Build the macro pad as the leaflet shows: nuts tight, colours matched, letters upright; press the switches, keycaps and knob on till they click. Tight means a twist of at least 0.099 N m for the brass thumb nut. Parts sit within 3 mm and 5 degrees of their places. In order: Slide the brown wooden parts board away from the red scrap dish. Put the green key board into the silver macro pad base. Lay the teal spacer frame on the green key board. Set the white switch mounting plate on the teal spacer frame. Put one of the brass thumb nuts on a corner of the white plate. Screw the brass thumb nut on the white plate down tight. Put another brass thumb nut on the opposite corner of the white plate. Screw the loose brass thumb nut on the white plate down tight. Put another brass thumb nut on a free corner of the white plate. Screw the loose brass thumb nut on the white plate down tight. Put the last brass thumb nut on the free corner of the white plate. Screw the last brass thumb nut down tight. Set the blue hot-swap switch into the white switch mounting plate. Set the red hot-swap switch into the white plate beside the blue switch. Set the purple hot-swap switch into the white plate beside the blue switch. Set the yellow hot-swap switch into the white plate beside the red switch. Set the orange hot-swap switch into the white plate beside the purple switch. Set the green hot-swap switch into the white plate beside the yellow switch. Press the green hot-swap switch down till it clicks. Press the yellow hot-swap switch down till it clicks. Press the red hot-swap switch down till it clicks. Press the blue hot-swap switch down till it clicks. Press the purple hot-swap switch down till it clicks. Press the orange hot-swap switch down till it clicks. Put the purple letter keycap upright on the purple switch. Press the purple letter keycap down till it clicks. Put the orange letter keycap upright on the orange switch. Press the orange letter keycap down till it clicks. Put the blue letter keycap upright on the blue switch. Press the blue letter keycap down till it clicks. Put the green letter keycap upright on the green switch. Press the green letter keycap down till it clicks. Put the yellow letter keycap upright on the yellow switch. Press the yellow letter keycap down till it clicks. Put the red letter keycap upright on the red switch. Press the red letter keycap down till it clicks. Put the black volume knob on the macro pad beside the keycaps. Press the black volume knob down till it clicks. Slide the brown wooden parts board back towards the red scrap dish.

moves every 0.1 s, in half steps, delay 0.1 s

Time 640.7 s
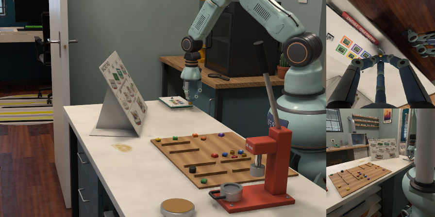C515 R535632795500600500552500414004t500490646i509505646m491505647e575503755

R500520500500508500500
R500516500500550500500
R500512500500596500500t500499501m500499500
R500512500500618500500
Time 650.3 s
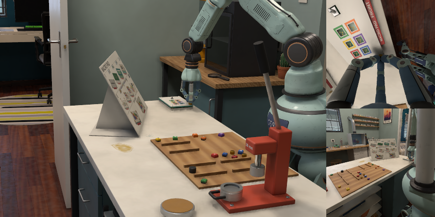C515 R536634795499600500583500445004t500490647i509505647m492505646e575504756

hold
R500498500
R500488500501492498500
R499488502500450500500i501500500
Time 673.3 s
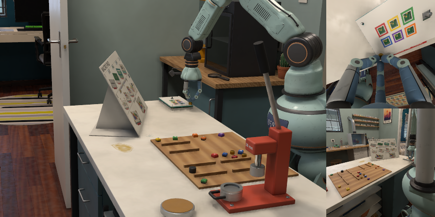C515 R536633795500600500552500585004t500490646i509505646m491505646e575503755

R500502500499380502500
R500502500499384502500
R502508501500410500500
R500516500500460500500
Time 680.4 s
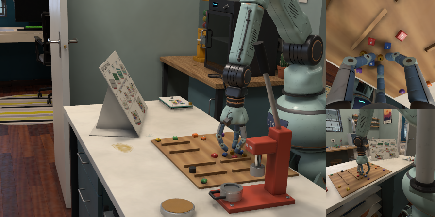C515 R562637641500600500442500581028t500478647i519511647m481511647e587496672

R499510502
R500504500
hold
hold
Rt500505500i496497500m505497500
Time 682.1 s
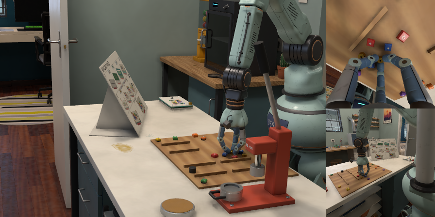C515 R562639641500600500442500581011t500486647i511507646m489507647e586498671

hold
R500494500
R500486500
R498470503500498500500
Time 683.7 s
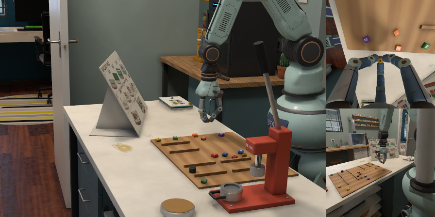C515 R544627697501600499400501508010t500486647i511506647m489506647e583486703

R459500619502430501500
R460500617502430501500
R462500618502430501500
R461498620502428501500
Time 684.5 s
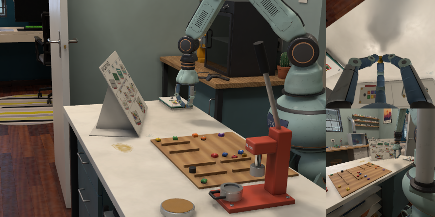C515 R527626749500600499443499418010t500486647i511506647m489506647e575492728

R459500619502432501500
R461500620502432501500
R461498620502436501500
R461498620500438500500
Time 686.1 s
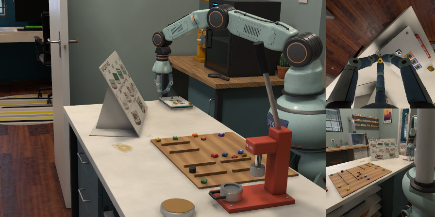C515 R503631824500600500558500419010t500486647i511506646m489506647e564538771

hold
R500500500
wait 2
R500508500500498500500
R498514499
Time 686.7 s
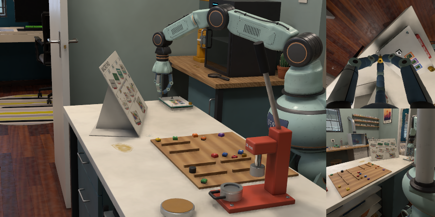C515 R503631824500600500558500419010t500486647i511506646m489506647e564537770

R498516499500498500500
R500514500
R500510500
R500508500
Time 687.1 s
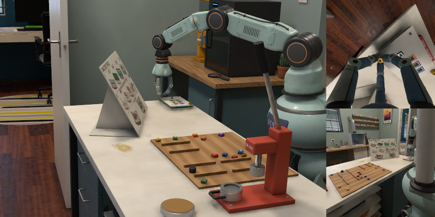C515 R503635823500600500559500419010t500486647i511506646m489506647e564539771

R500506500
R500506500500508500500
R500502500500550500500
R500502500500594500500
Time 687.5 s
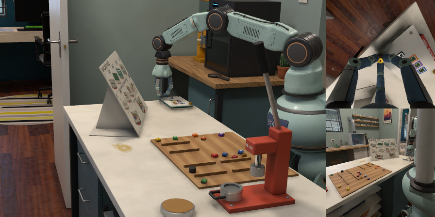C515 R503636823500600500554500416010t500486646i512506646m489506647e564540771

R499502502500618500500t500509496i492493495m509493495
R499502502500620500500i491493495
R499502502501618498500t500510495i490493494m510492494
R499502502501620498500
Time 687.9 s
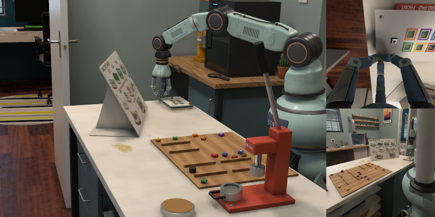C515 R502636823500600500471500404010t500486646i512506646m489506647e564540771

R500502500502620501500
R502502501502620501500
R501502503500620500500
R501502503500620500500
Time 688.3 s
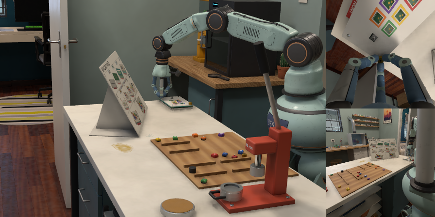C515 R502636824500600500407500463010t500487646i512506646m489506647e564540771

R502502501500618500500
R502502501500618500500
R502502501500618500500
R500502500500620500500
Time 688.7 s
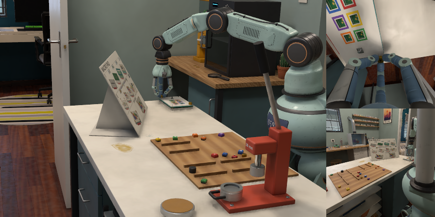C515 R503636824500600500413500550010t500486646i512506646m490506647e564540771

R500502500500620500500
R502502501500618500500
R502502501501620498500i489494494m508491494
R500502500503622499500
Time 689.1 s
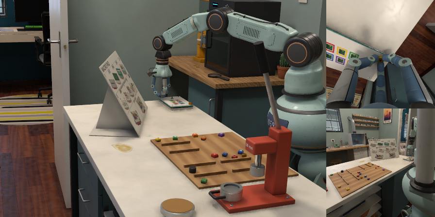C515 R503636824500600500485500599010t500486646i512505646m490506647e564540771

R500502500502618501500
R500502500502622501500
R500502500500622500500
R500502500500618500500
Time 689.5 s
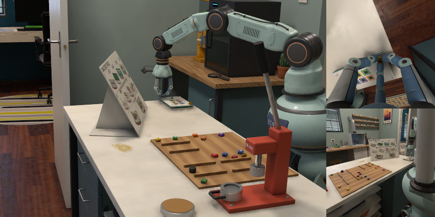C515 R503636824500600500568500573010t500486646i512506646m489505646e564540771

R500502500502618501500
R500502500503618499500
R500502500501620498500
R500502500500612500500i490494495m510493495
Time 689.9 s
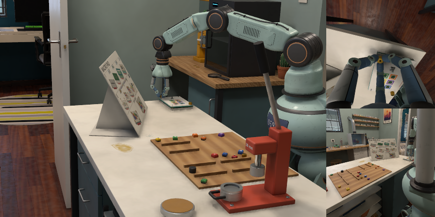C515 R503636823500600500600500493010t500486646i511506646m489505647e564540771

R500502500500572500500
R500502500500528500500
hold
hold
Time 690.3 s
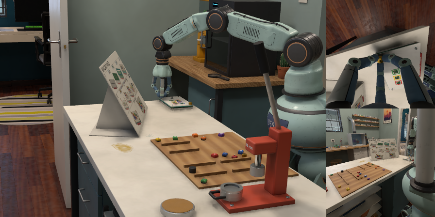C515 R503636823500600500587500451010t500486646i511506646m489506647e564540771

Rt500508497i493495496m507494496
Rt500503499i497498499m503498499
Rt500499500i501501500m499501500
Rt500497500i503502500m497502500
Rt500496500i504502500m496502500
hold
Ri502501500m497502500
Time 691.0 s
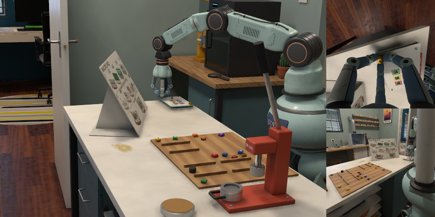C515 R503636823500600500588500452018t500482647i514508646m486508647e564540771

Ri501501500
R500496500i501501500
R499484502
R499474502500492500500
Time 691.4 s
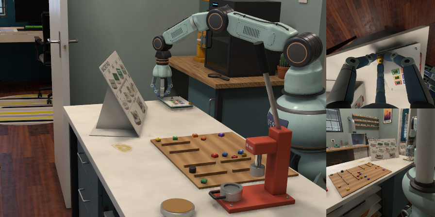C515 R503635823500600500588500452021t500481647i516509647m483509647e564540771

R499478502500450500500
R500488500500404500500t500505500i496498500m505497500
R500494500500384500500
R500498500498380499500t500506500i496498500m506497500
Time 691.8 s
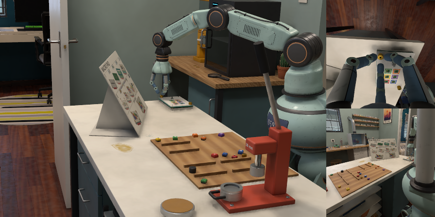C515 R503631824500600500600500497018t500484647i515509647m485508647e564538771

R500500500498380499500t500505500i495497500m505497499
R500502500500378500500t500501499i499499499m503499498
R500500500499382502500t500507497i491495496m509495495
R500500500497382501500t500501500i499500500m501500500
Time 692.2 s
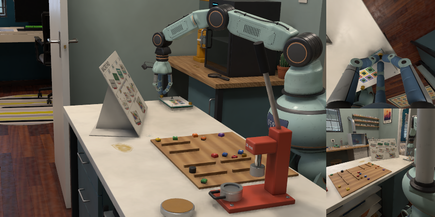C515 R503632824500600501564500577007t500488646i511506646m491505646e564537770

R502500501498380499500t500506498i493496497m506496497
R500502500500378500500t500510495i487493492m512493492
R500500500500380500500t500514493i483490489m516490489
R500500500498382499500t500498501i502501502m497502502
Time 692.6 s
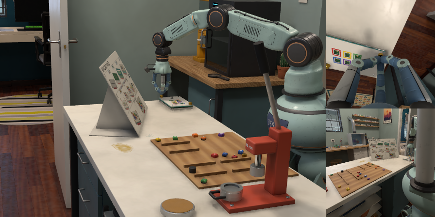C515 R503632824500600500480500598000t500493645i506503644m494503644e564537771

R500500500498378499500
R500502500499378502500t500497501i503501502
R500500500499382502500i501501501
R500500500498382499500
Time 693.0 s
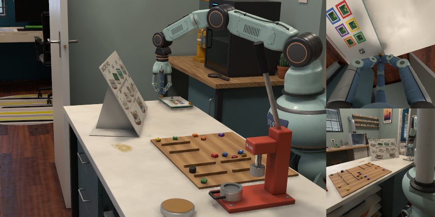C515 R503632824500600500411500546003t500490646i508504647m492505646e564537771

R500500500498378499500
R500502500500378500500
R500500500500380500500
R500500500500380500500
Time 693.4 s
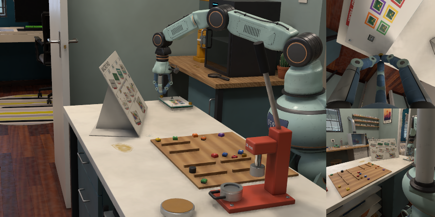C515 R503632824500600500409500459004t500490646i509505647m491505646e564538771

R500502500500380500500
R500502500500378500500
R500500500498378499500
R500500500498380499500
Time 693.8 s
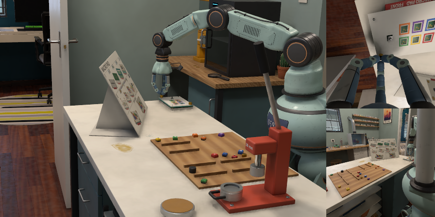C515 R503632824500600500476500403004t500490646i509505647m491505646e564538771

R500500500499382502500
R500500500499390502500
R500500500500428500500
R500502500500474500500
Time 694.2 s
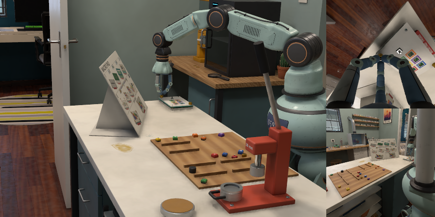C515 R503632824500600500555500416004t500490646i509505647m491505646e564538771

R500500500
hold
R500502500
R500512500
R500520500500508500500
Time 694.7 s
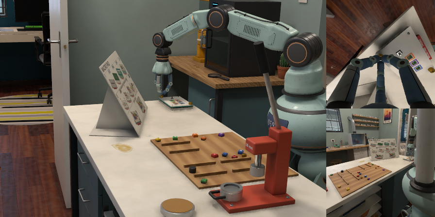C515 R503632824500600500559500419004t500490646i509505647m491505646e564538771

R500516500500550500500
R500512500501594498500
R500512500501616498500
R500512500500620500500m499499501
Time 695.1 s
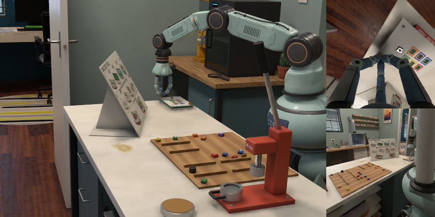C515 R503634824500600500527500404004t500490646i509505647m492506646e564539771

R500512500500622500500
R499512502501620498500i499501500
R499512502501622498500
R502512501500620500500t500500501m499499502
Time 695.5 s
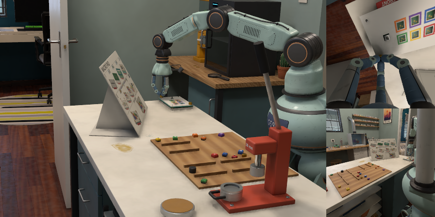C515 R503634823500600500441500419004t500490646i509505647m492505646e564539771

R502512501500622500500m498499502
R502512501501620498500
R502512501501620498500i498501500
R502512501500620500500m497499502
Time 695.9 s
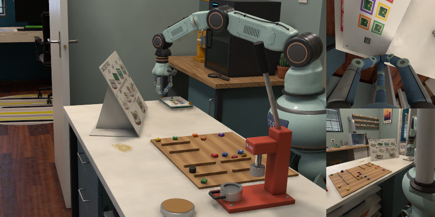C515 R502634824500600501400500495004t500490647i510504647m493505646e564539771

R502512501500622500500
R502512501500620500500i497502500
R503512499498620499500t500500499i497502499m496500501
R503512499498620499500
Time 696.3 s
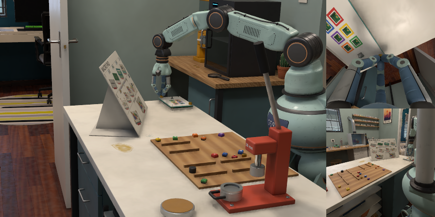C515 R502634824500600501434499575003t500490647i509504647m493504647e564539771

R502512501500622500500t500501499
R501512498500624500500m496500502
R501512498500620500500
R501512498501620498500
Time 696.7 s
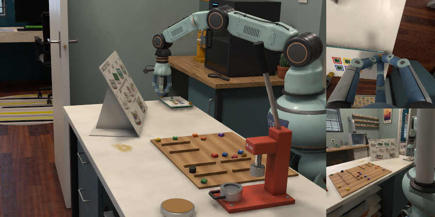C515 R503634824499600500519500598004t500490646i508505646m492505646e564539771

R501512498500620500500
R500512500500620500500m496501502
R500512500500622500500
R500512500500622500500i499501500
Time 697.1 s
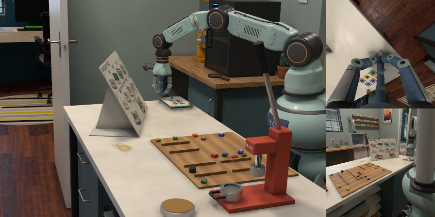C515 R503634824500600500588500548003t500490646i508505646m492505646e564539771

R500512500500624500500t500500501
R500512500500612500500m496500503
R500512500500574500500
Ri500500501
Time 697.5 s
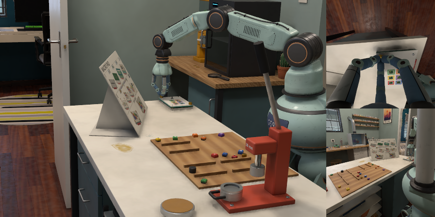C515 R503634824500600500593500463003t500491647i508506646m491505646e564539771

Rt500499500
Ri501499500
R500510500
R500500500t500499500i502498500m495500502
R500488500501492498500
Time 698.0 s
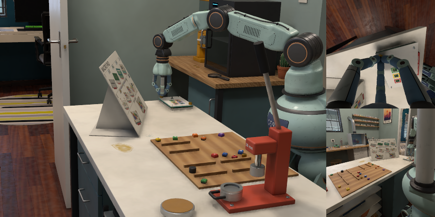C515 R503634824500600500588500452003t500490647i508506646m492505647e564539771

R500488500500452500500i501500500
R500492500500406500500i500501500m502500499
R500498500498386499500m503500498
R500500500498380499500m504500498
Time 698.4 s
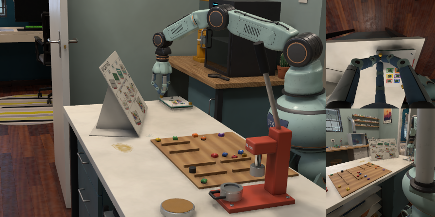C515 R503632824500600500599500486007t500490647i509505646m488505648e564537771

R500502500500378500500m502500499
R499500502499380502500
R500500500497382501500
R500502500498382499500
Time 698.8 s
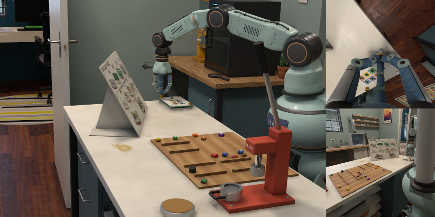C515 R503632824500600500572500569005t500490647i509505646m491505647e564538771

R500500500500382500500
R500500500500380500500
R500500500499382502500
R500502500497382501500
